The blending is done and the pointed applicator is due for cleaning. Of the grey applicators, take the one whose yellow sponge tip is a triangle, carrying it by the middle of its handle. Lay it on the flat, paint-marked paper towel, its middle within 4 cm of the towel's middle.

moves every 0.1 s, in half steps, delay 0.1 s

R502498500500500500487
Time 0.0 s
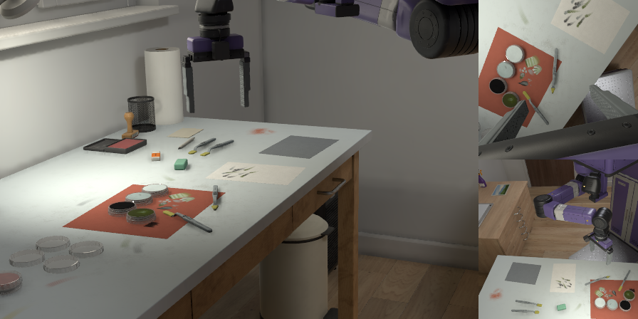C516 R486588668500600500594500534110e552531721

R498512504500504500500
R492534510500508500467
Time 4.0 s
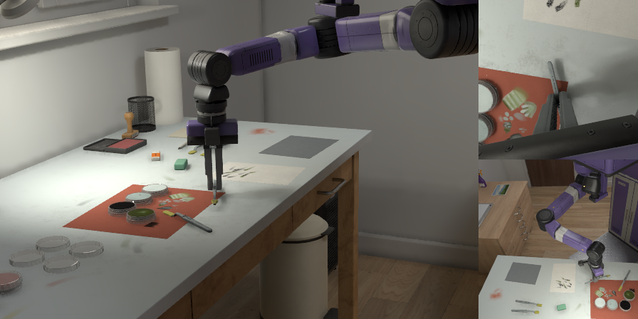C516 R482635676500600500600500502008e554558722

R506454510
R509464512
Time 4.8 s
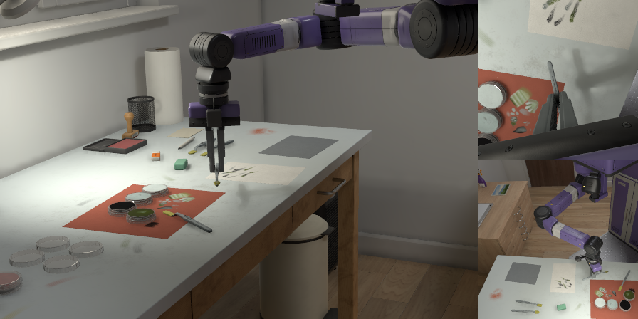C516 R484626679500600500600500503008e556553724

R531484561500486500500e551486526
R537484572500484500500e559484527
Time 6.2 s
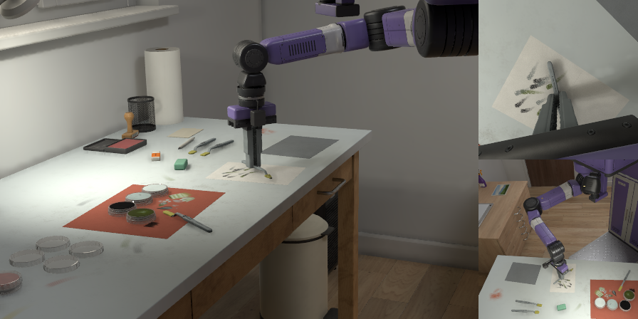C516 R505638722500600500591500542008e588556735

hold
hold
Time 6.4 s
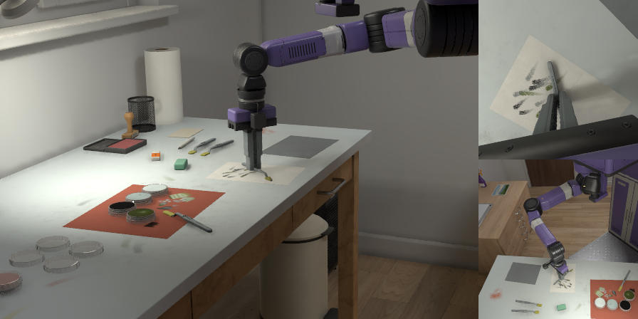C516 R505639722500600500591500542008e588557734

hold
R500498500500500500518
hold
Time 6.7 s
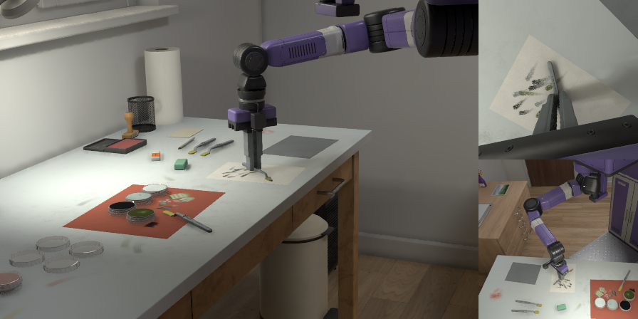C516 R505639722500600500591500542008e588557734

hold
hold
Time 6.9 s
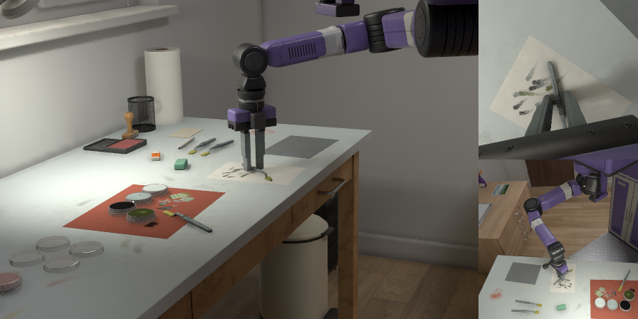C516 R505639722500600500591500542026e588557734

R502486498500500500506
R502468498
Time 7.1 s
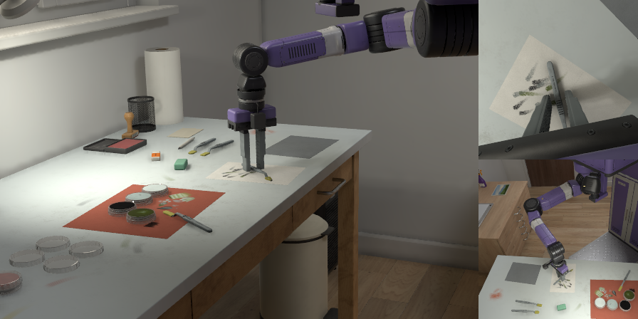C516 R505639722500600500591500542032e588557734

R500448500500500500518
R500432500e502460504
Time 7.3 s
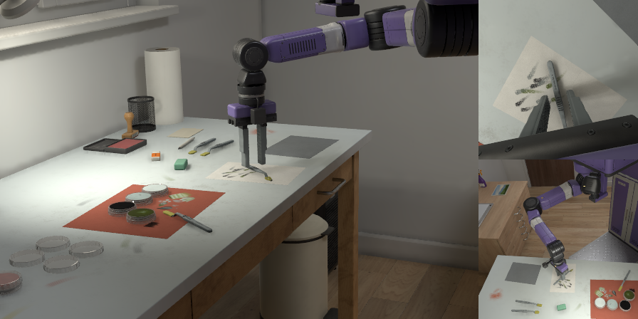C516 R505634722500600500591500542042e588556735

R502422500e504452504
R502420498e502456502
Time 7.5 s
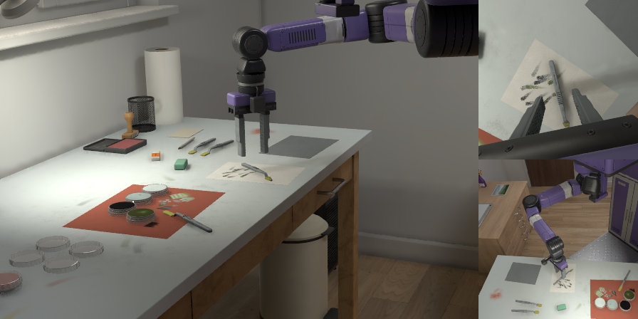C516 R505627723500600500591500542050e589552735

R500428498
R500438500
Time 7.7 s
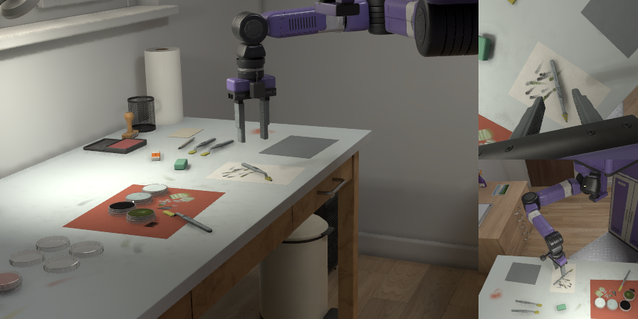C516 R505618722500600500591500542050e589547735

R502458500
R502480498
